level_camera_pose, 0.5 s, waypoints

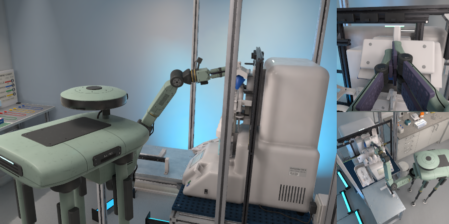R 286 201 1398, 98 -18 -9, -10 -1 -100, 0. Base. Camera 785, 0 28 96, 100 -2 0
R572550600598482491490499400000 B500500500

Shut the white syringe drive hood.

R565548601598482490490499400040
